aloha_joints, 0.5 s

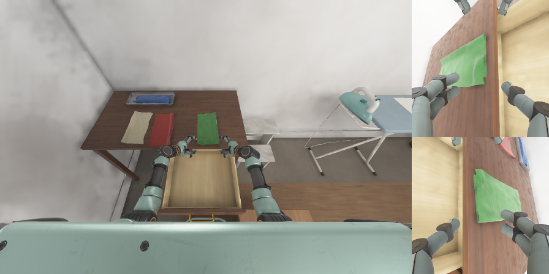R joints 4 -3 78 39 -47 -32, 577 -96 865, 60 50 -62, 72 0 70, 62, tips 0 -40 146, 12 39 147, -12 39 146. L joints 6 -4 75 44 -47 -36, 576 72 866, 58 -56 -59, -72 -1 -70, 64, tips 0 41 145, 12 -40 147, -12 -40 147. Torso joints 845. Base. Head 0 55. Camera 125 0 1601, 57 0 -82, 0 -100 0
[0.103, -0.078, 1.307, 0.767, -0.826, -0.626, 0.51, 0.000, 0.041, 0.145, 0.012, -0.040, 0.147, -0.012, -0.040, 0.147, 0.078, -0.060, 1.360, 0.679, -0.814, -0.552, 0.49, 0.000, -0.040, 0.146, 0.012, 0.039, 0.147, -0.012, 0.039, 0.146, 0.845, 0.000, 0.000, 0.000, 0.001, 0.959]

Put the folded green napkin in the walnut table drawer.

[0.198, -0.121, 1.094, 0.827, -0.746, -0.742, 0.52, 0.000, 0.042, 0.145, 0.012, -0.040, 0.147, -0.012, -0.041, 0.147, 0.164, -0.075, 1.167, 0.778, -0.751, -0.673, 0.50, 0.000, -0.041, 0.146, 0.012, 0.040, 0.147, -0.012, 0.039, 0.146, 0.845, 0.000, 0.000, 0.000, 0.002, 0.959]
